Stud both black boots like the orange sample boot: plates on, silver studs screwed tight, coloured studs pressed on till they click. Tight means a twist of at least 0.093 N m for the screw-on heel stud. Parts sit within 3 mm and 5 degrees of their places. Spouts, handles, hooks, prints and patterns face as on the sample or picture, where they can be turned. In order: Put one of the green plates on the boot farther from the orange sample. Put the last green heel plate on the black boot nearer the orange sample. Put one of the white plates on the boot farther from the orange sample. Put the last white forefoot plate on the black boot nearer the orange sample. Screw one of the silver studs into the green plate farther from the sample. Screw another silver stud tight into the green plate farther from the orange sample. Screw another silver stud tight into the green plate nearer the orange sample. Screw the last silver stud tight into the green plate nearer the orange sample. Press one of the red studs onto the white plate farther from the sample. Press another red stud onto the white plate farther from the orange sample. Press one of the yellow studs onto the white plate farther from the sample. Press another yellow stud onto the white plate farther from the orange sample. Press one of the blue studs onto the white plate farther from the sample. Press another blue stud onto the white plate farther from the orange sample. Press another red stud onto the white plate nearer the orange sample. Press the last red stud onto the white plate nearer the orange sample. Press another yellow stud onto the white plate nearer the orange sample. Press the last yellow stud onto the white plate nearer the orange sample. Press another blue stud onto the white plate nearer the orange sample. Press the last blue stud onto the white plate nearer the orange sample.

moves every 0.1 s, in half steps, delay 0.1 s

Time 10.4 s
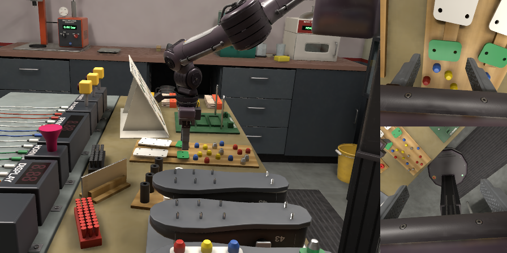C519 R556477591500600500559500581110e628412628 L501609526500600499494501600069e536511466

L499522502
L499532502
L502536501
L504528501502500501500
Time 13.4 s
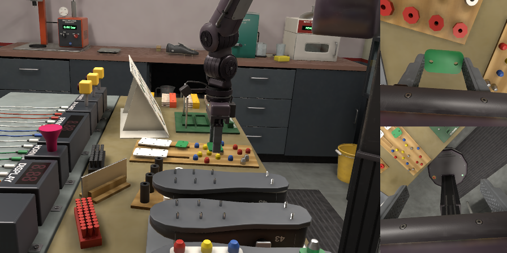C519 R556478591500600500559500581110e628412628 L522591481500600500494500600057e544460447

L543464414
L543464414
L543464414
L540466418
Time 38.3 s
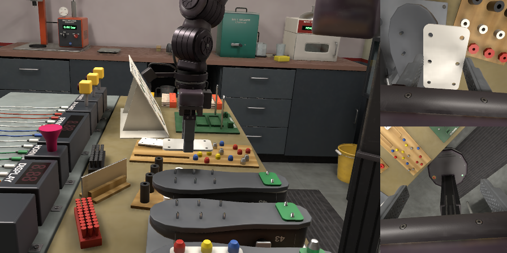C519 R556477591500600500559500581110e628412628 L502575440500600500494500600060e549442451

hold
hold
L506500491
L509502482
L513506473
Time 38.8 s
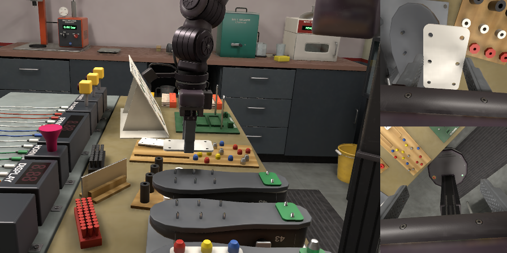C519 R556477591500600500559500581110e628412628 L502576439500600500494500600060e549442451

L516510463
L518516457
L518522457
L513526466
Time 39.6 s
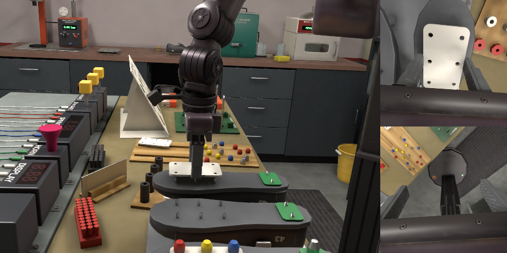C519 R556477591500600500559500581110e628412628 L506584426500600500494500600060e548448448

hold
hold
L504504499500498500500
L504508499
L506510502
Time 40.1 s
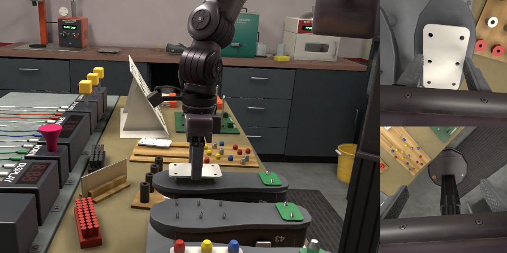C519 R557477591500600500559500581110e628412628 L506584426500600500493500600060e547449448

L504510501
L504514499
L504516499
L506512502
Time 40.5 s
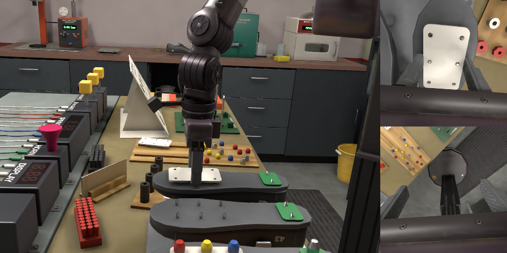C519 R556477591500600500559500581110e628412628 L506587426500600500493500600060e547452447

hold
hold
hold
L504500501500500500500
hold
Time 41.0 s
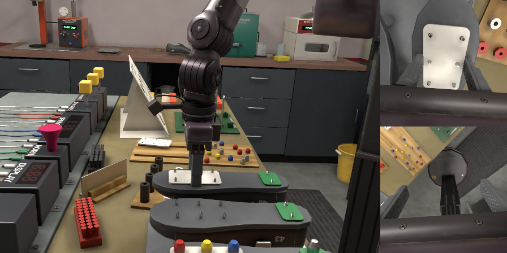C519 R557477591500600500559500581110e628412628 L506588426500600500493500600060e546453447

hold
hold
L506498502
hold
hold
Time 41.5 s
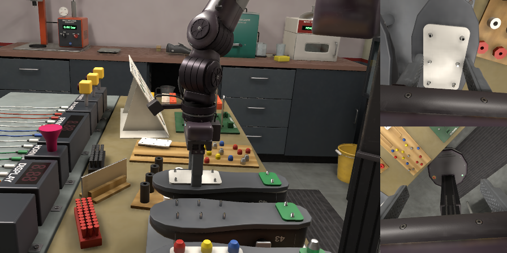C519 R556477591500600500559500581110e628412628 L506588426500600500493500600060e547452447

hold
L504500501500500500511
hold
hold
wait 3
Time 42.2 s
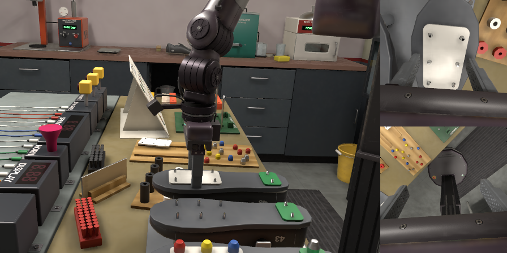C519 R556477591500600500559500581110e628412628 L506588426500600500493500600071e547452447

L504498499
L504488499499504502500
L504476501
L504460509500504500500
L500452523500504500500
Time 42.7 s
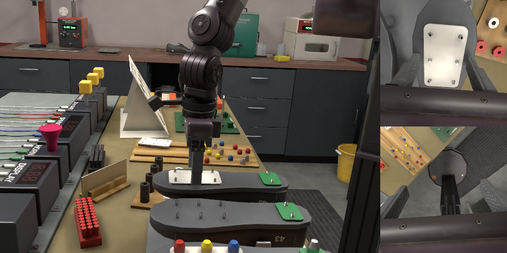C519 R556477591500600500559500581110e628412628 L506585426500600500494500600071e547450448

L492462554500506500500
L485482581500506500500
L481502594498504499500
L480514598498504499500
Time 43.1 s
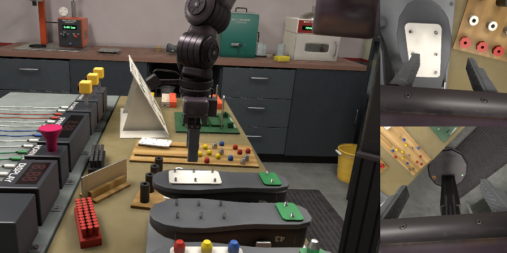C519 R557477591500600500559500581110e628412628 L503578437500600501498499600071e549443450

L482520599500504500500
L482522599500504500500
L482524599500506500500
L482524599500506500500
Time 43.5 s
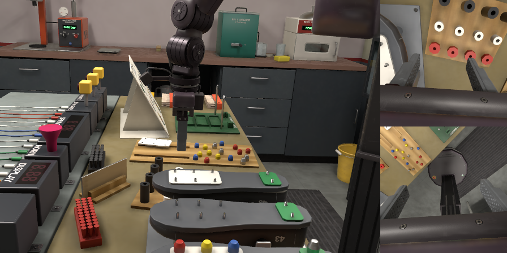C519 R556478591500600500559500581110e628412628 L498582460500600500500500600071e546450449

L483524597499504502500
L483524597499504502500
L484526593
L481528594500504500500
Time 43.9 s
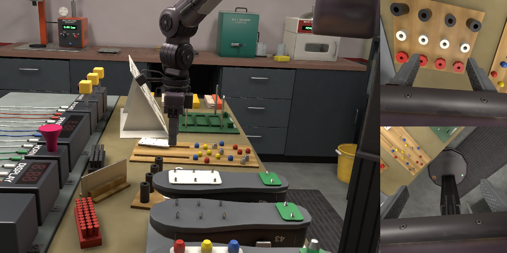C519 R556477591500600500559500581110e628412628 L492587482500600500504500600071e542469447

L480528598
L481526603501506502500
R508504502 L483526605501506502500e463592587
L483528603500504500500e456568596
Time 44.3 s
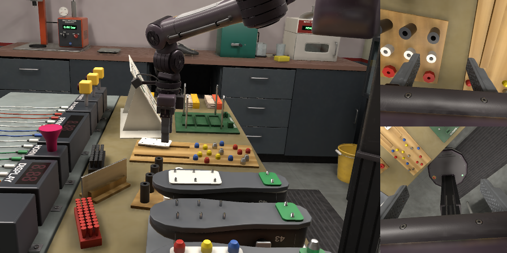C519 R556477591500600500559500581110e628412628 L487594503500600500507500600071e540500454

L479528602500504500500e457550600
L482528599499504502500e460540603
L481528596499504502500
L484530593500504500500
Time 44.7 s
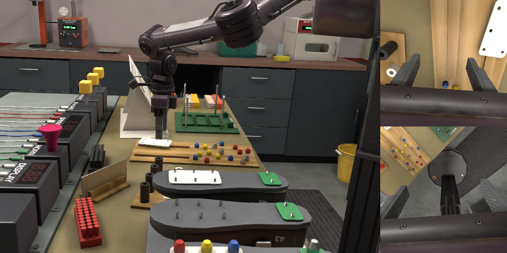C519 R556478591500600500559500581110e628412628 L482600526500600500510500599071e532511473

L486528585502504501500
L489526572501504502500
L493524556499504502500
L497520543
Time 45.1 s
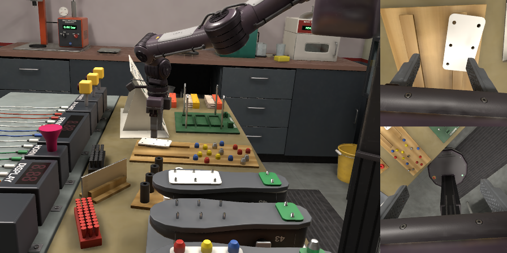C519 R556478591500600500559500581110e628412628 L477607545500600500514500599071e528517492

L500514525500502500500
L504510509
L505504503
hold
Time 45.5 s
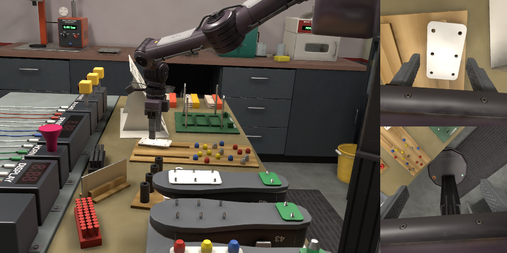C519 R556478591500600500559500581110e628412628 L475611552501600500516500599071e527517501

hold
hold
L509506498
L509516498
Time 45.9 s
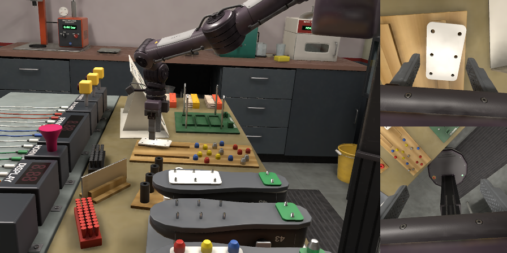C519 R556477591500600500559500581110e628412628 L475611552500600500516500599071e527518501

L509522498501502502500
L508524500
L509520498500500500500
L509512498
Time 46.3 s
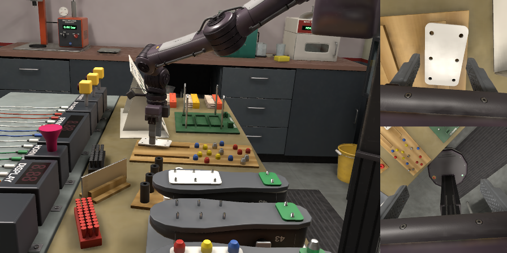C519 R556478591500600500559500581110e628412628 L476616552499600500516500599071e528519502

hold
hold
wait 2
L506498500
L506498500500500500485
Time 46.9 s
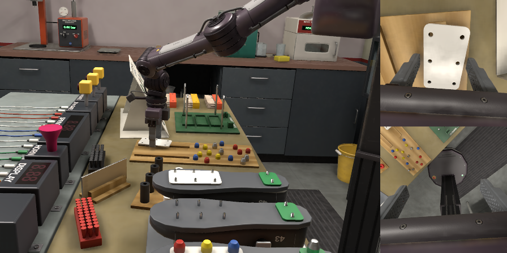C519 R556478591500600500559500581110e628412628 L476618552500600500516500599071e528519503

hold
hold
hold
hold
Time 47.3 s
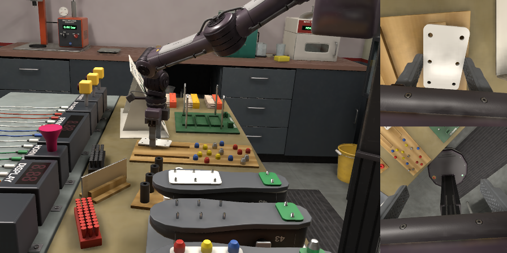C519 R556478591500600500559500581110e628412628 L476618552500600500516500599061e528519503

hold
L507496496500500500495
L509488490
L511480480500498500500
L514474462500496500500
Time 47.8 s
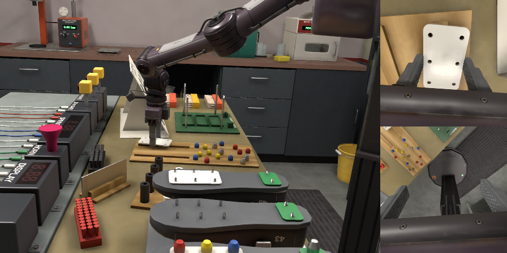C519 R556478591500600500559500581110e628412628 L476616551500600500516500599060e528519502

L516472446500496500500
L518468430
L519464418500496500500
L522464409
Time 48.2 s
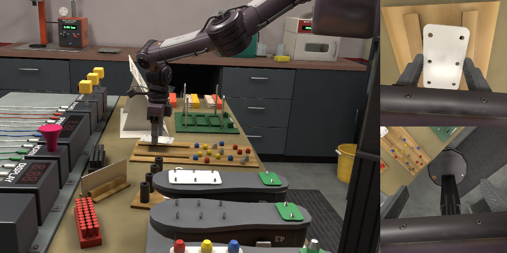C519 R556478591500600500559500581110e628412628 L479610538500600500514500599060e530518488

L523464403500496500500
L524464401500496500500
L524466401500496500500
L522468400500496500500
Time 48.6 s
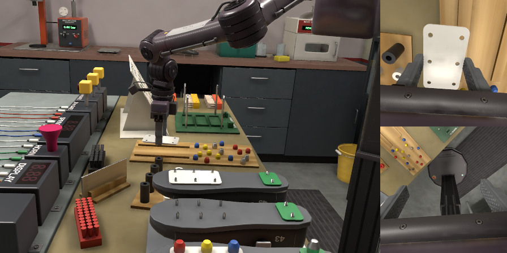C519 R556477591500600500559500581110e628412628 L483602516499600500511500599060e534510467

L523470398500496500500
L523470396500496500500
L523470396500496500500
L523470396
